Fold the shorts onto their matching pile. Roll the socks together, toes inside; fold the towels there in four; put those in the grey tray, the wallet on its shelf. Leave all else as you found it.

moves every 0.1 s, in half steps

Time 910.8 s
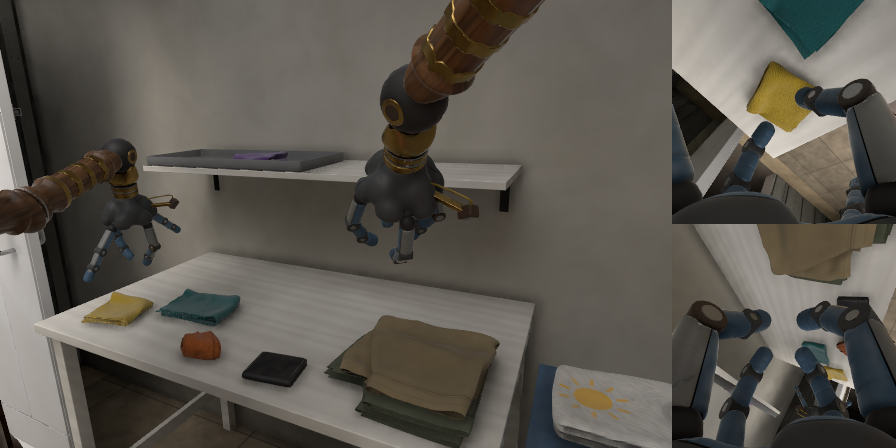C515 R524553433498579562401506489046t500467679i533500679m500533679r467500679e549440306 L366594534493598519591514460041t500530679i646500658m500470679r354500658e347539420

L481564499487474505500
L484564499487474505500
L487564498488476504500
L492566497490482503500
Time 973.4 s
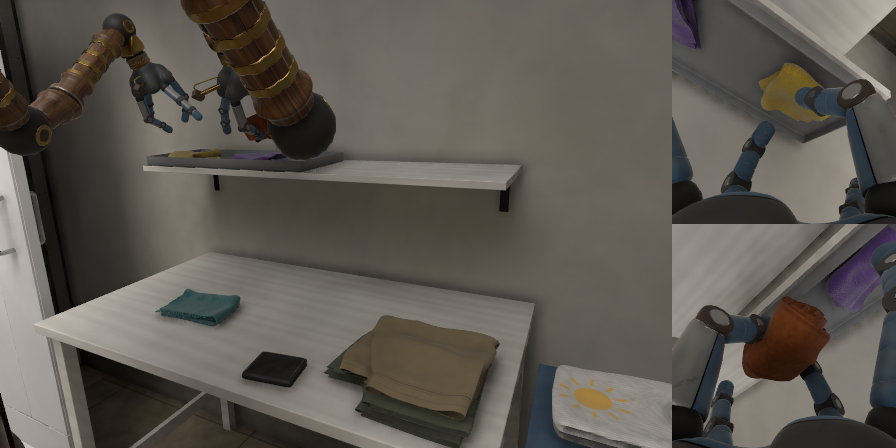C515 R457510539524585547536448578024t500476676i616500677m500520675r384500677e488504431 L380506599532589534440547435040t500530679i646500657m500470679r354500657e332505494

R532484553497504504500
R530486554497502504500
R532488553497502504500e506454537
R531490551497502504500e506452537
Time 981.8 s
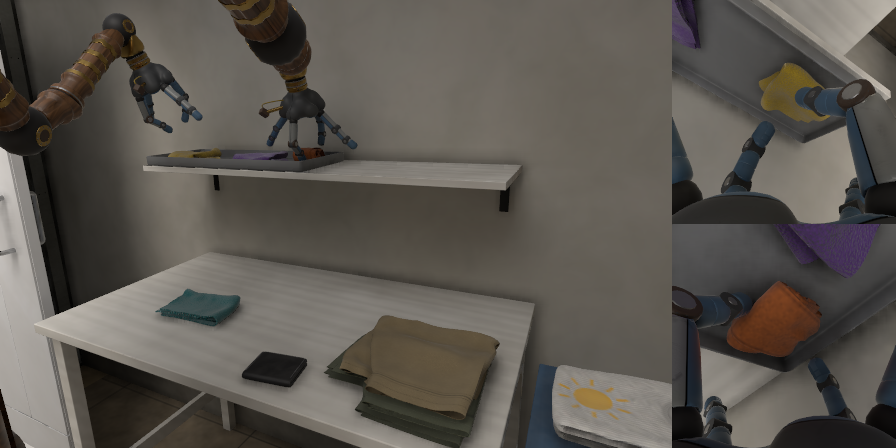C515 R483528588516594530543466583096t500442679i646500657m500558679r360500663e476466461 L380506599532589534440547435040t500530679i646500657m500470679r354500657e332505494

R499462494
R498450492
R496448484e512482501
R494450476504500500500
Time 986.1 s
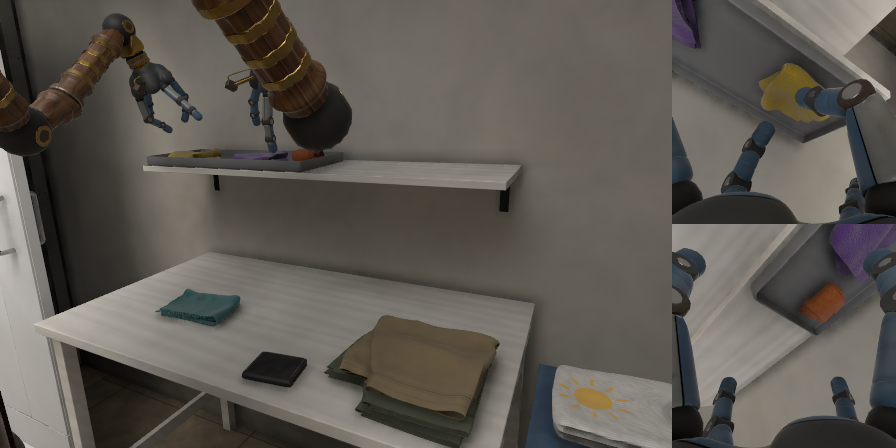C515 R473507544520586548538449577193t500395680i607500679m500607679r392500679e495502430 L379507599532588535441547435040t500530679i646500657m500470679r354500657e332506493

R499504451t500509499i489500500m500488500r511500500e507516478 L494506454501492497500
R499506437499500498500t500505500i489500500m500489500r511500500 L493510438501486497500
R497510429499498498500t500505500i489500500m500489500r511500500 L493514431501484497500
R499514428t500505500i489500500m500489500r511500500 L493518431501486497500
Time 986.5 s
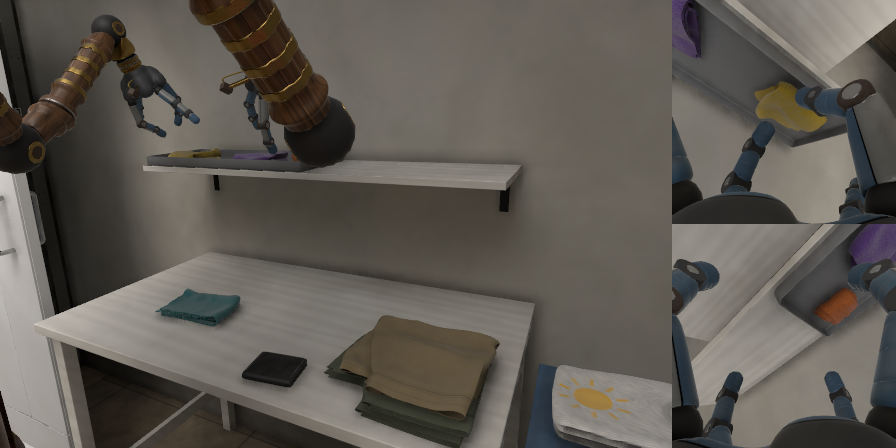C515 R473508532520585548537448577166t500406679i592500679m500592679r408500679e495509422 L378509587530587538448549430040t500530679i646500657m500470679r354500657e333515483

R500516430t500506500i489500500m500489500r511500500 L496522432501486497500
R499520433497498499500t500507500i496500500m500496500r504500500 L497526434501484497500
R502522434t500508500i495500500m500496500r504500500 L503528436501482497500
R503524433t500508500m500497500r504500500e491532448 L506530438500482496500
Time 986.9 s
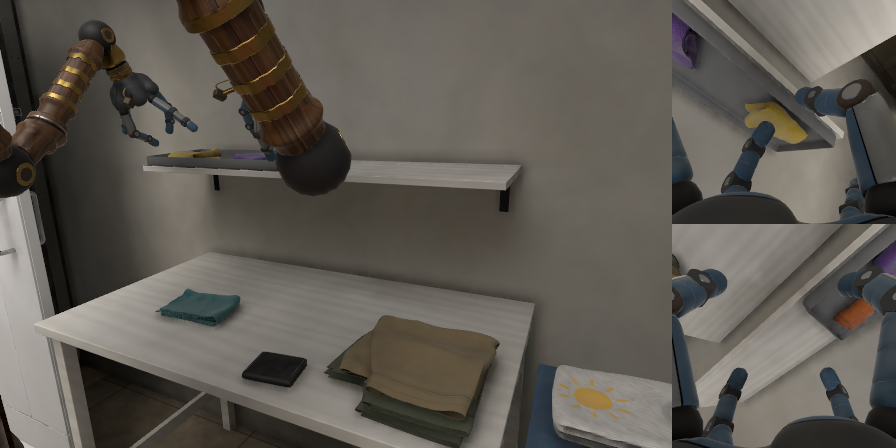C515 R472512519519586548536448578150t500413679i583500679m500583679r416500679e493518410 L377514574528586543457551426040t500530679i646500657m500470679r354500657e335525469

R503526437497500499500t500499500i495500500m500495500r505500500 L511532443497480495500
R504528444495498498500t500497500i499500500m500500499r500501500 L512534449495478494500
R506530447493498499500t500502500i499500500m500499500r501500500 L514536452492476493500
R508534451494500501500t500504500i496500500m500496500r504500500 L513538455492474493500
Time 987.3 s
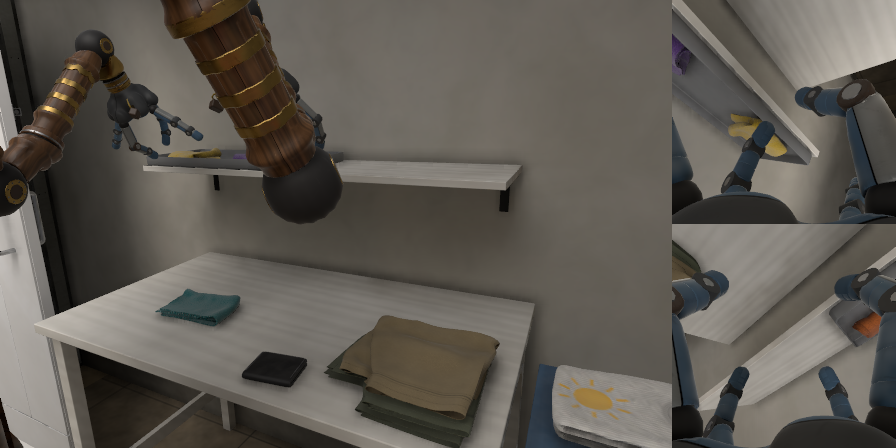C515 R473519505519587546534450579145t500415679i580500679m500580679r419500679e489525398 L379523562525586545475550417040t500530679i646500657m500470679r354500657e339531455

R507538453495500503500t500502500i500499500m500500501r500499500 L514542454494474492500
R507538453494500501500t500502500i501500500m500501500r499500500 L516544453494474492500
R507540453494500501500r499500500 L517544455494474492500
R508542455496500500500e462524450 L520548456494474492500
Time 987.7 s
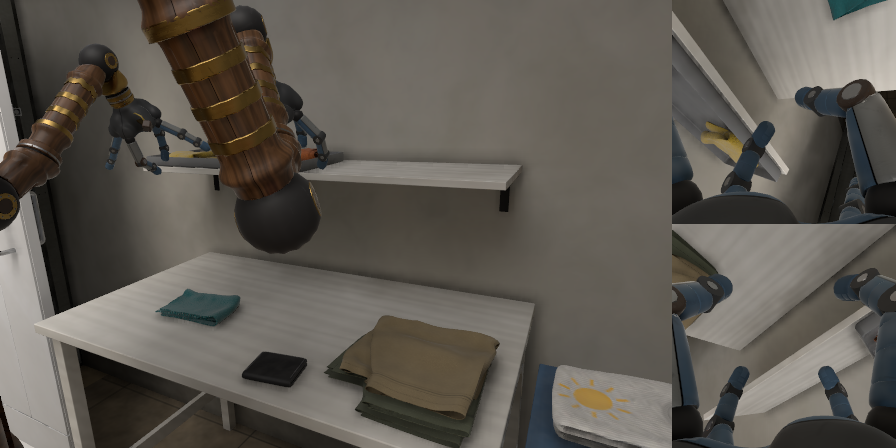C515 R475527496518588543535453581141t500419679i579500679m500579679r420500679e481531387 L382531553521587545493548412040t500530679i646500657m500470679r354500657e343536442

R507544458496498500500 L522550459494474492500
R506544461494500501500 L521550462494474492500
R503544462494500501500 L524550467494474492500
R501544463494500501500 L525550471494474492500
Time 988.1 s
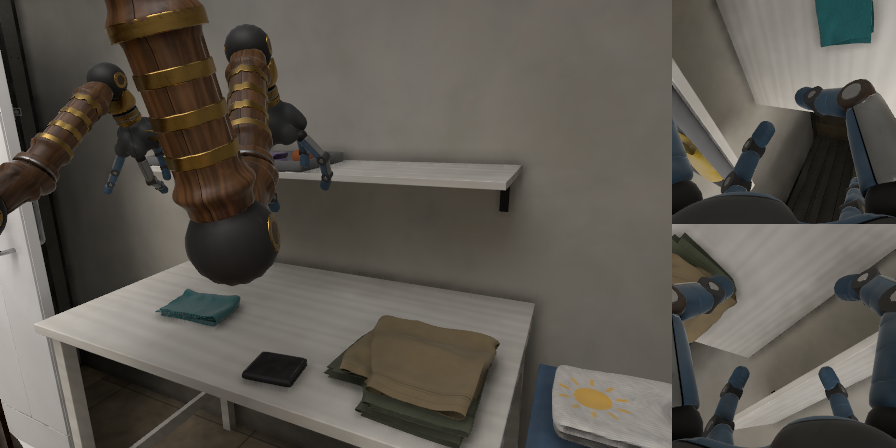C515 R476538487516590540534457583140t500420679i580500679m500580679r420500679e468537375 L387544544517588545517542411040t500530679i646500657m500470679r354500657e346538430

R499542464494500501500 L526550473492474493500
R497540468494500501500 L528550476493474495500
R497540468494500501500 L528548481493474495500
R497540468492500502500 L531548482493474495500
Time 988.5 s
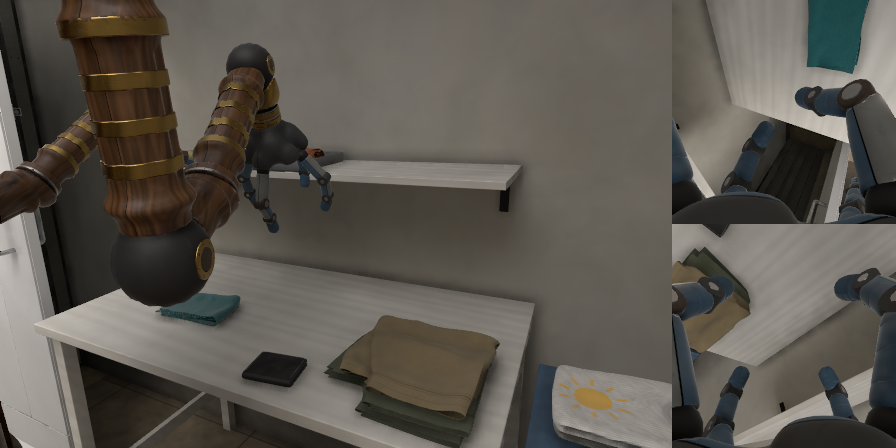C515 R476547480515592536534461586140t500420679i580500679m500580679r420500679e449539368 L393556539513590542537535414040t500530679i646500657m500470679r354500657e348539424

R495540469492498502500 L531548482494474497500
R495540469492498502500 L534548482494474497500
R495538469490500503500 L535548484494474497500
R494538471490500503500 L533548485492474497500
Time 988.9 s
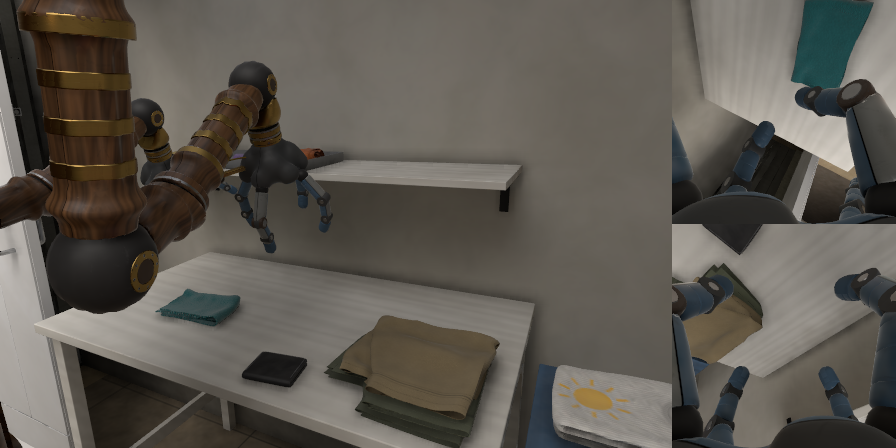C515 R475557473512595530534468588140t500420679i580500679m500580679r420500679e437538364 L400567536506592539555530422040t500530679i646500657m500470679r354500657e349539423

R495538473490500503500e465496493 L533550485491474496500
R495538473490500503500e468496494 L533550485493474495500
R493538474490500503500 L533550485494474497500
R494538476492498502500 L531550486494474497500
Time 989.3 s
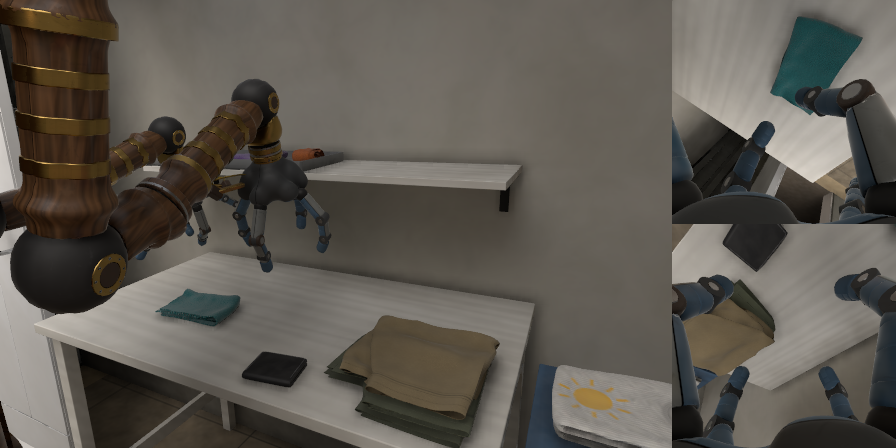C515 R474566468509597523534475591140t500420679i580500679m500580679r420500679e429537363 L407579533501594534571523434040t500530679i646500657m500470679r354500657e350539426

R496538479492498502500 L531552486493474495500
R495538482490500503500 L529554487491474496500
R494536485490500503500 L529554491490476498500
R494536489490500503500 L529554494488478499500
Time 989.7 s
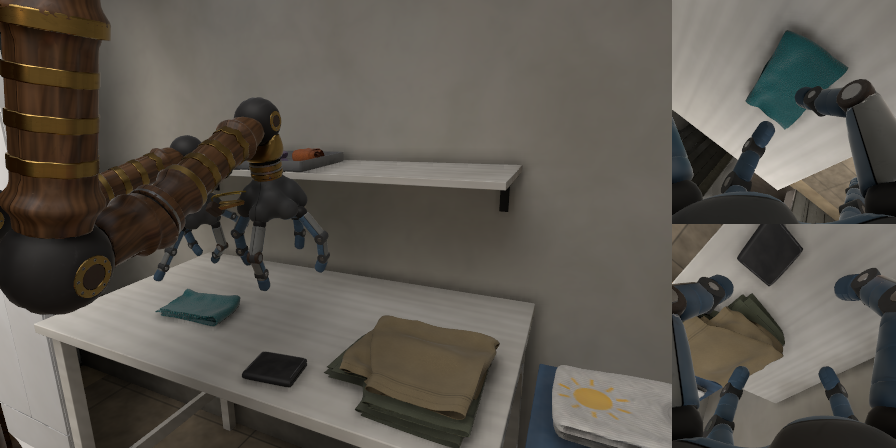C515 R473574464507598517534482592140t500420679i580500679m500580679r420500679e427537361 L414591531496596528584518448040t500530679i646500657m500470679r354500657e351538431

R495536491491500505500 L530556498488480502500e510488558
R494534492491500505500 L533556499484482504500
R495534494491500505500 L530556502484482504500
R493534495491500505500 L531558504484484504500
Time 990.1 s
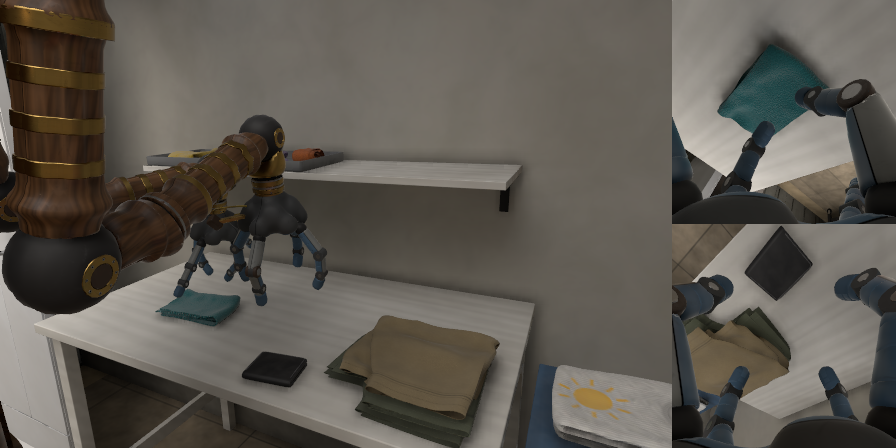C515 R471581462505599511534489593140t500420679i580500679m500580679r420500679e429537362 L420603531491598517590516459040t500530679i646500657m500470679r354500657e355534445

R493532495491500505500 L522560504484486504500
R493530495491500505500 L513562502488488502500
R493528495493500504500 L504558500493492499500
R491524496495500503500 L501552497
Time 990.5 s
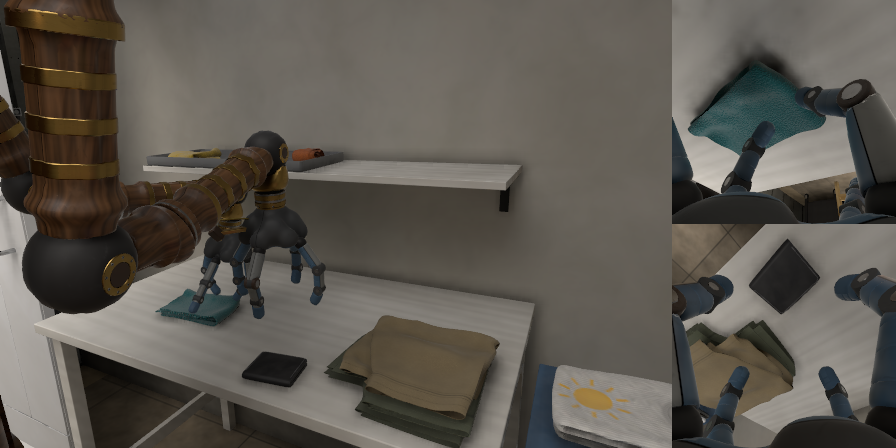C515 R470589462501600503535496594140t500420679i580500679m500580679r420500679e432538363 L424617532485599506593516467040t500530679i646500657m500470679r354500657e361530456

R491516496495498503500e511502508 L498540496
R495510496 L498528496
R498506496498500501500 L499514498
L499504498
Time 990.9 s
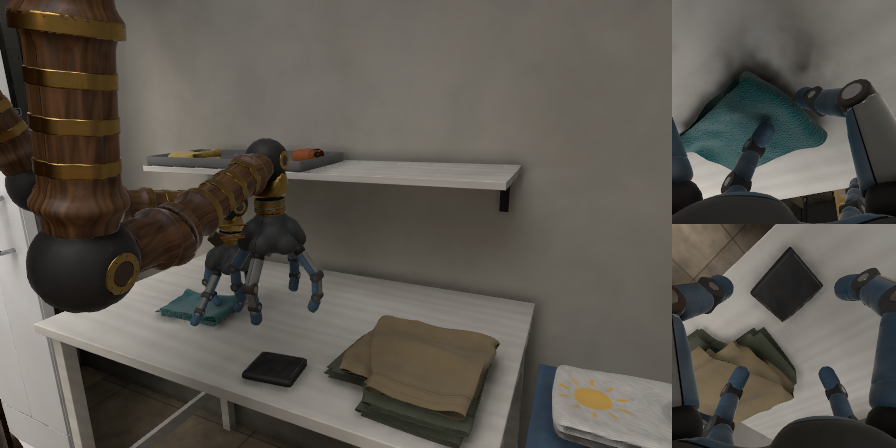C515 R469593461500600500534500594140t500420679i580500679m500580679r420500679e433538364 L424626531486599505593515468040t500530679i646500657m500470679r354500657e362529457

L501500497500500500500
L501498497
hold
hold
hold
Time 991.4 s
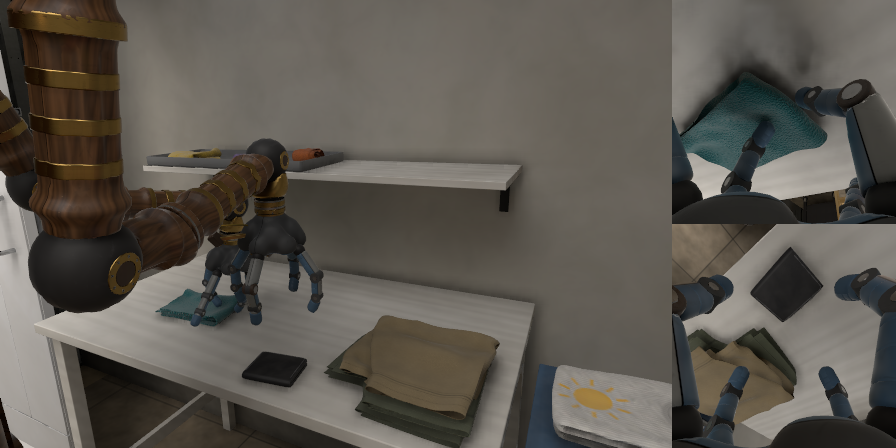C515 R469593461500600500534500594140t500420679i580500679m500580679r420500679e433538364 L424626531486599505593515468040t500530679i646500657m500470679r354500657e362529457

R497500499
hold
hold
L496498493
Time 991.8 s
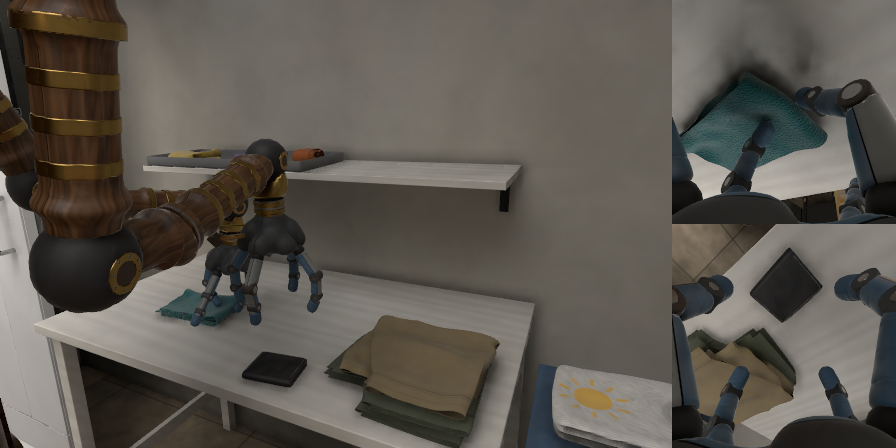C515 R468593461500600500534500594140t500420679i580500679m500580679r420500679e433538364 L424626531486599505593515468040t500530679i646500657m500470679r354500657e362529457

L494500488
L494502488
L494502489
L496506493
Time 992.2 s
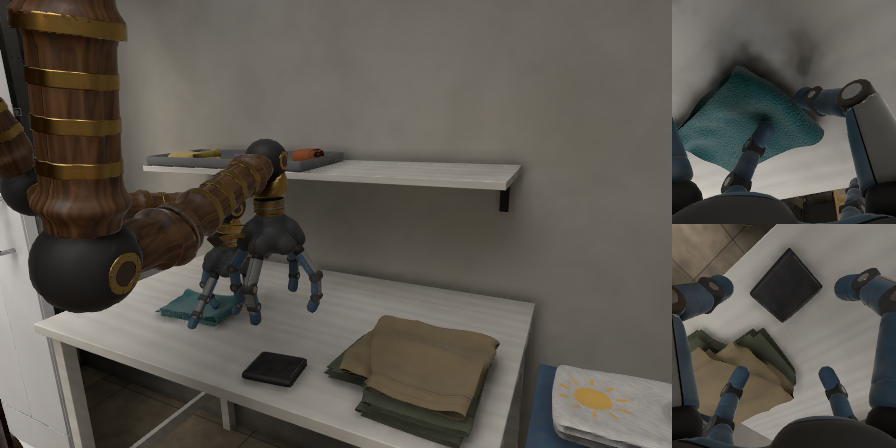C515 R468593461500600500534500594140t500420679i580500679m500580679r420500679e433538364 L423627529486599505593515468040t500530679i646500657m500470679r354500657e361530455

L498510496
hold
L499502498
L499500498
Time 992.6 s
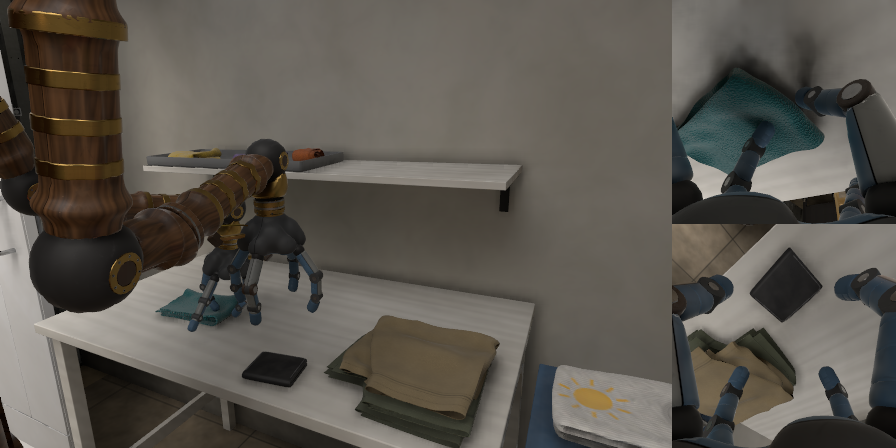C515 R468593461500600500534500594140t500420679i580500679m500580679r420500679e433538364 L423628529486599505593515468040t500530679i646500657m500471679r354500657e361530455

hold
hold
L499502498m501499500
L499504498
L499504498
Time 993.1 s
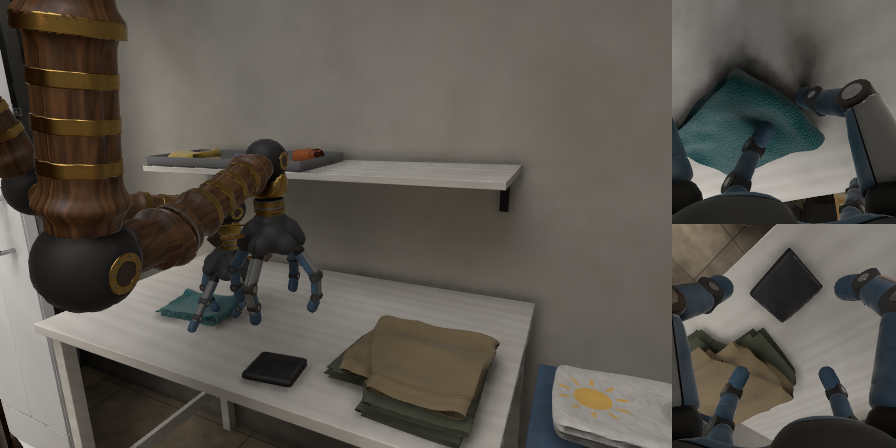C515 R468593461500600500534500594140t500420679i580500679m500580679r420500679e433538364 L423629529486599505593515468040t500530679i646500657m500471679r354500657e361530455

L499504498
L499504498
L499504498
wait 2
Lm500498501
hold
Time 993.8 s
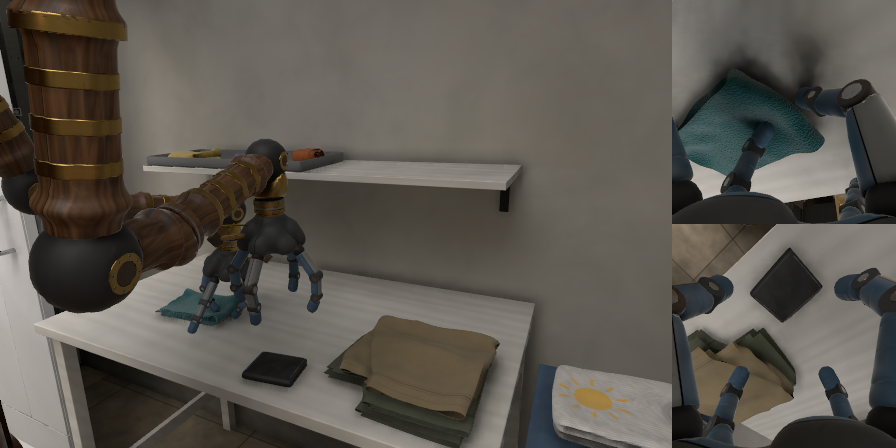C515 R468593461500600500534500594140t500420679i580500679m500580679r420500679e433538364 L423629529486599505593515468040t500530679i646500657m500471678r354500657e362530455

hold
L497504499501500502500t500494500m500504501
L497504499500498504500
L497504499500498504500t500495500m500504500
L497504499502500504500t500495500m500506500
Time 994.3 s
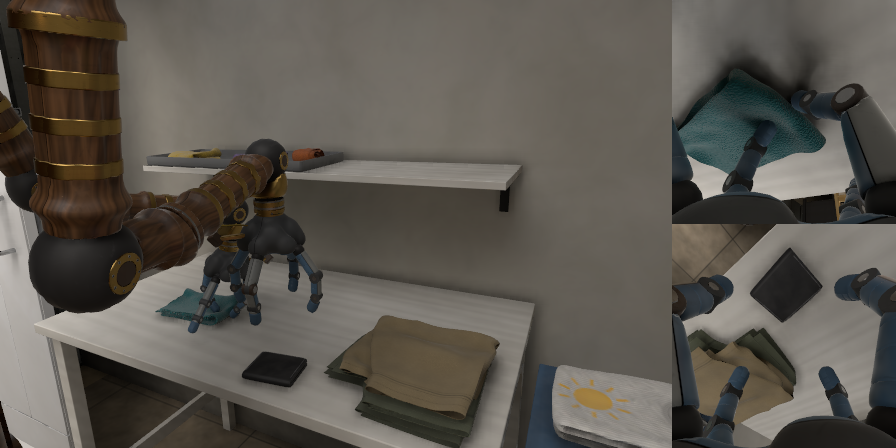C515 R468593461500600500534500594140t500420679i580500679m500580679r420500679e433538364 L423630529483598505593518469031t500524679i646500657m499473679r354500657e363529456

L496504497503500505500t500495500
L496506497501500506500t500495500m501500500
L496504497501500506500t500495500
L496504497504500507500t500495500
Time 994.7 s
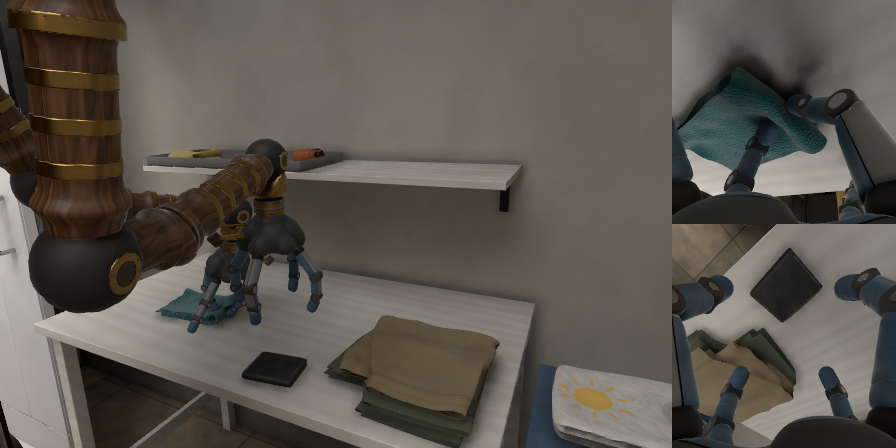C515 R468593461500600500534500594140t500420679i580500679m500580679r420500679e433538364 L422630530478597507592523469022t500518679i646500657m499476678r354500657e364529458

L495504498505500509500t500495500
L495504498503500510500t500495500
L495504498503500510500t500495500
L495504498503500510500t500495500
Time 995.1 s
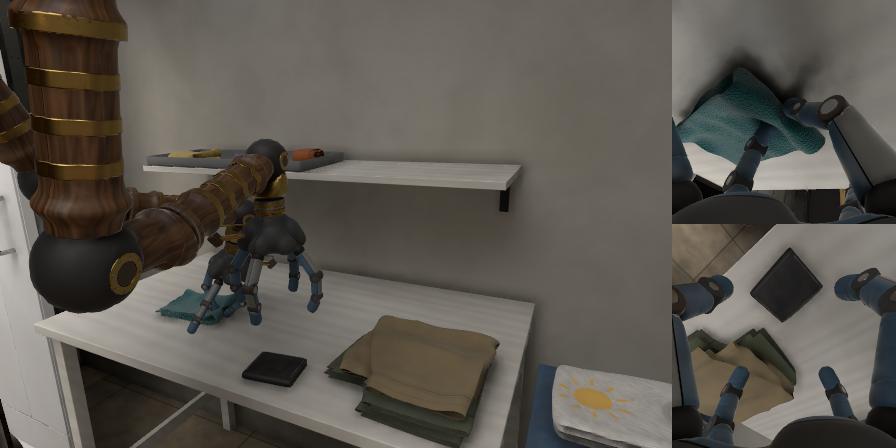C515 R468593461500600500534500594140t500420679i580500679m500580679r420500679e433538364 L422630530471595510590530470018t500511679i646500657m499474679r354500657e367527459

L495504498502500508500t500495500
Lt500495500
Lt500494501
L495504498t500494501m501502499
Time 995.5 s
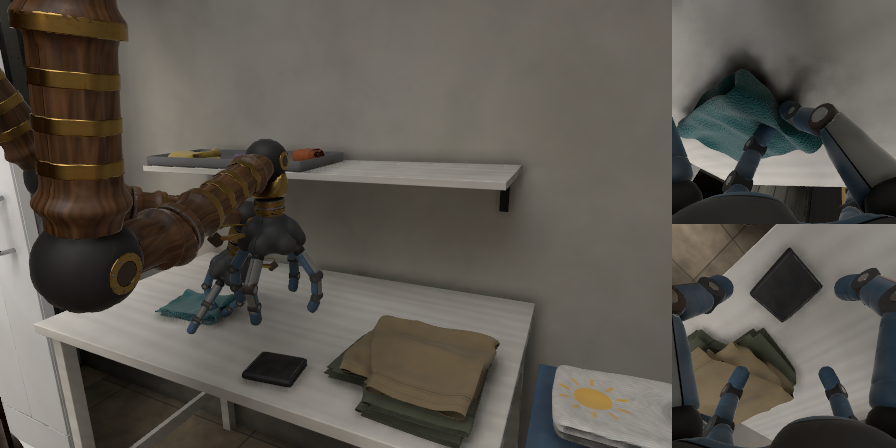C515 R468593461500600500534500594140t500420679i580500679m500580679r420500679e433538364 L421630530468594510589534470014t500506680i646500657m500472680r354500657e369527460

Lt500494495i497500503m500512495r502500501
Lt500490492i493500506m500521491r506500505
L496504497t500487489i492500506m500525487r507500506
Lt500487491i492500506r508500506
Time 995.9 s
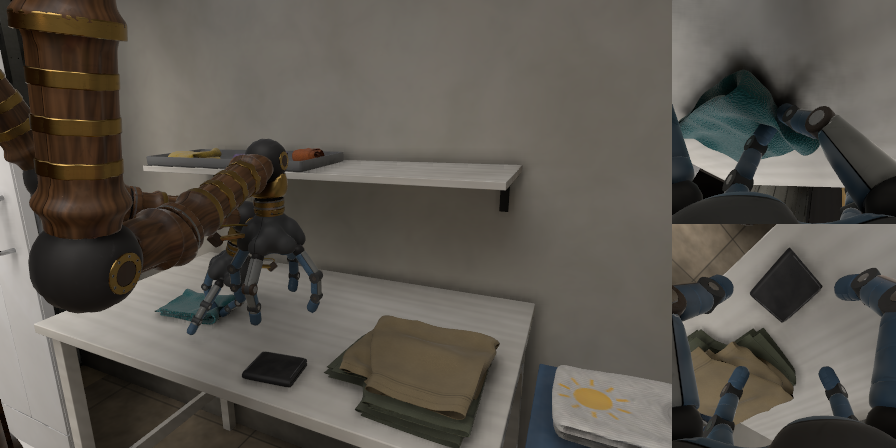C515 R468593461500600500534500594140t500420679i580500679m500580679r420500679e433538364 L421630530468594510589534470008t500502678i640500662m501475679r359500661e368527460

L498504496i492500506m499522489r508500506
Li492500505r508500506
L499504498i492500505r508500505
Li492500505r508500505
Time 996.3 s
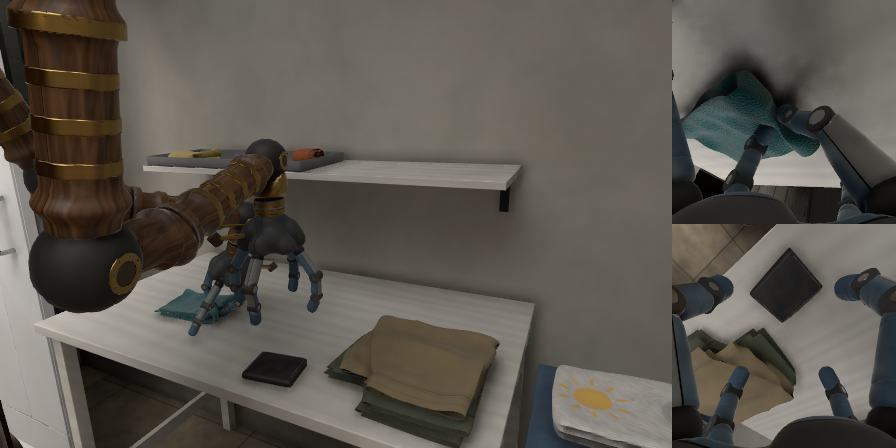C515 R468593461500600500534500594140t500420679i580500679m500580679r420500679e433538364 L420631530468594511589534470007t500502678i630500669m501476678r368500669e369526460

Li492500505r508500505
Li492500505r508500505
Li491500504r508500504
L497492499500500500500i493500504r505500502
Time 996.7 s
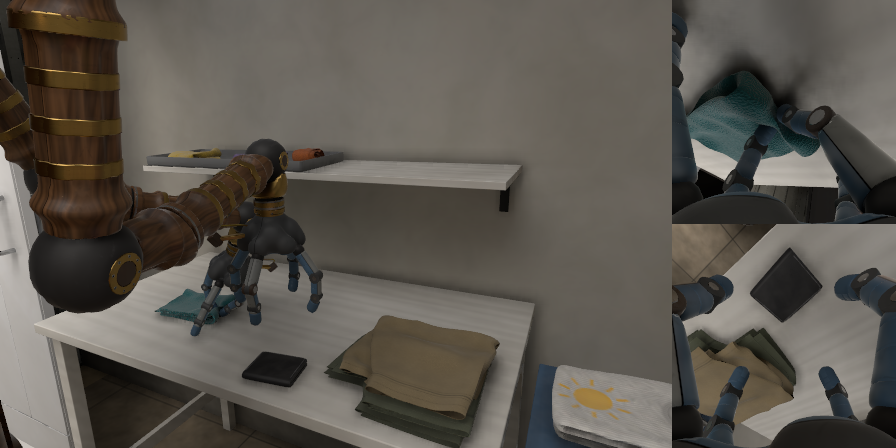C515 R468593461500600500534500594140t500420679i580500679m500580679r420500679e433538364 L420631530468594511589534470007t500502677i622500674m501476678r377500674e369526460

L496482497i495500502r503500501
L493468499500502500500r504500502
L489448501501502502500
L486434503502500504500r503500501
